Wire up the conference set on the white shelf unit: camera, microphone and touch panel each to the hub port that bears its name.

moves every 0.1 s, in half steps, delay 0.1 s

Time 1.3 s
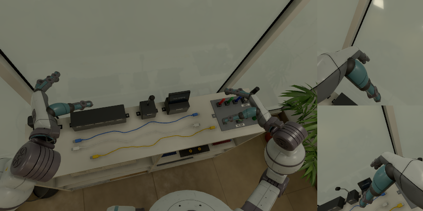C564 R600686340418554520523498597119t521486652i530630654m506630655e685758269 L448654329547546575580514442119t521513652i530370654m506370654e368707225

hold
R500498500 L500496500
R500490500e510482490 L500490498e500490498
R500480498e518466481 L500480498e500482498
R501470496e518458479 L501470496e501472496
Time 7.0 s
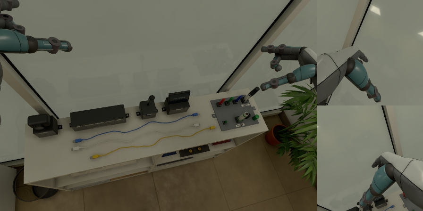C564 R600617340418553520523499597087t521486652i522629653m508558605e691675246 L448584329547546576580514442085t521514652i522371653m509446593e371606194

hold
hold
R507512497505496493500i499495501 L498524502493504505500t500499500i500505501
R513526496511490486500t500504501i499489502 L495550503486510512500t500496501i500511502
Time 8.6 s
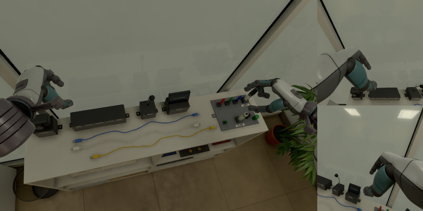C564 R610661335450584523473460587032t521520654i522591655m509555593e697687221 L445645321526592529549513414029t522480654i523414655m509446593e369614194

R500596498521484471500t501515497i502482496m500500497 L501600474481514529500t500489500
R496596499519486471500t500501500i500499500m499500500 L503600474483514529500t500497499i500505499e499516528
R494582501517490475500t500501500i500503501m500500501 L502584478485512526500t501484496i503518495m500500497e499522530
R493568503514492480500t500497501i499509502 L501570484488510522500t500498500i500499500m499500500e499524530
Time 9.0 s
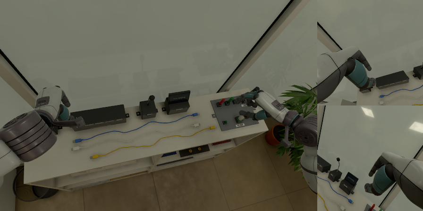C564 R611681335466589531454456577019t522529653i523582654m508554592e697691213 L445666315508599514538510408017t522470653i523419654m509446593e369616199

R493558503513492482500 L500560486491508519500t500497500i500501500m499500500e504496525
R491560503511492482500 L501562484491508519500t501487497i501510497m500500498e510462524
R491558505511494482500 L503560484490508521500t500502501i500497501m500500501e513444531
R491562506511494482500 L502564486490508521500i499492502e517446542
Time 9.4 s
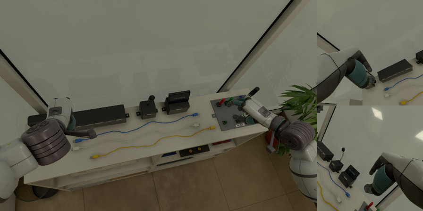C564 R609694336476590538444456570024t522527653i523588655m509555593e696695209 L444680311494600506531508405000t522458651i525430652m508446591e370615204

R488564508514494480500 L502566488490508521500t499509502i498488503m500500502
R486564510514494478500 L500568488490508521500
R484566509514494476500 L498574487490508523500
R481564513514494476500 L498574489492508525500
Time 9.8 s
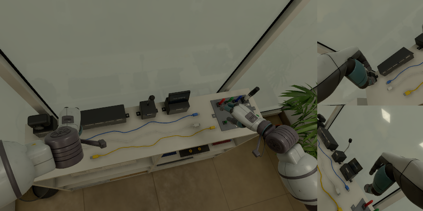C564 R607707338488588545434459563024t522527653i523588655m509555593e693699208 L444694308478598500524505403014t521466653i523418655m508446593e374603215

R479564515514494476500e472538507 L499576492494508525500
R477566516513494474500e468542509 L499576494493510527500
R474564520513494472500 L497580495491510527500
R474560522515496472500 L496580499493508529500
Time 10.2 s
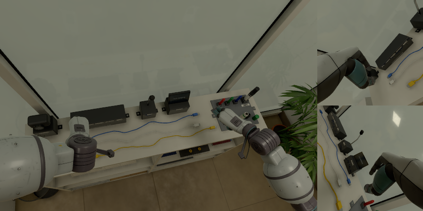C564 R604721342502585553425466556024t522527653i523588655m509555593e688707209 L443710306459591497516504401014t521466653i523418655m508446593e382596235

R470564523515496470500 L494584501495508530500
R467562525516496468500 L493584507494510532500e579530630
R467558527516496468500 L492584513496510532500e581538626
R467556529514496468500 L491584519498508532500e583552618
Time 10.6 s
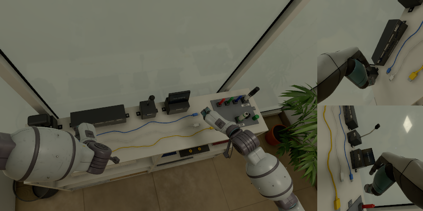C564 R598734348518576563416478551024t522527653i523588655m509555593e679716213 L441727307439580496509502400014t521466653i523418655m508446593e396598261

R467550529513498470500 L490576521499508530500e567566593
R469536525512498476500 L490560523499508526500e540570560
R475534516508498479500 L489552518500506520500e522568538
R481522515507500483500 L491538517502506514500e519548528
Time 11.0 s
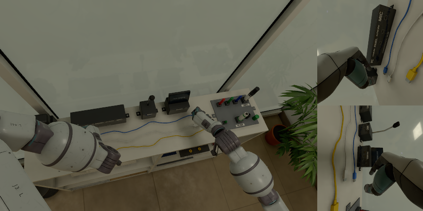C564 R592743354531565569412491548024t522527653i523588655m509555593e668725217 L438741312424565499503503400014t521466653i523418655m508446593e411611282

R486514512506500489500 L494524511500504510500
R495510505503500494500 L499514506501502506500
R500502502
hold
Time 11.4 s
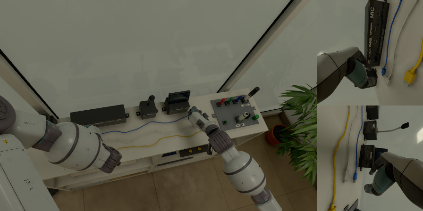C564 R590746356536560571412497547024t522527653i523588655m509555593e663728219 L437746314420560501501504400014t521466653i523418655m508446593e414618286

hold
hold
hold
hold
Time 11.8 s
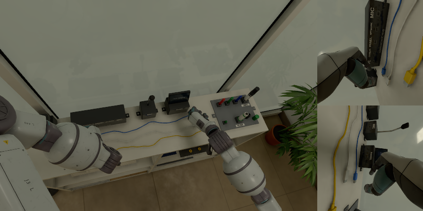C564 R590746356536560571412496547024t522527653i523588655m509555593e663728219 L437746314420560502501504400014t521466653i523418655m508446593e414618286

L481486482491502492500
L460474462484504487500
L446466448483504483500
L443470443481504480500e414438387
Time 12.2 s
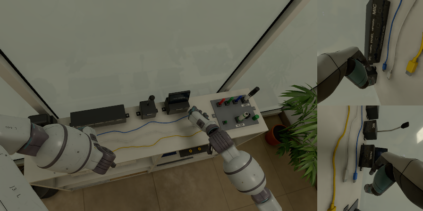C564 R590746356536560571412496547024t522527653i523588655m509555593e663728219 L432742309424564498499496400014t521466653i523418655m508446593e408613280

L448472450485504481500e419446382
L455474457487504481500e433454385
L458480462491504482500e446456393
L460480464493502483500e464450406
